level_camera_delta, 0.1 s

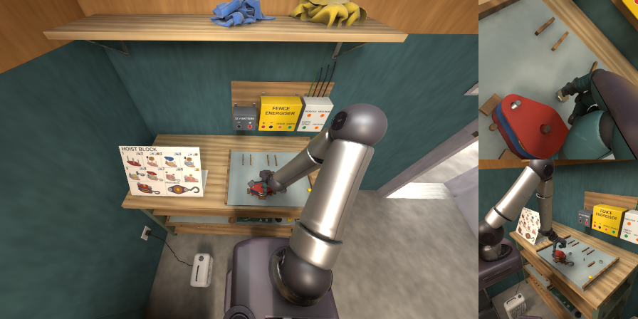R 130 764 444, 1 100 -1, -11 1 99, 72, tips 15 -12 123, 16 105 124, 6 43 78, -10 40 66, -22 39 59. Base. Camera 864, 0 78 63, 100 0 0

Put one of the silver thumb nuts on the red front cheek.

R501499504500498500487t500515502i499489502m500500496r500500500l500500500 B500500500
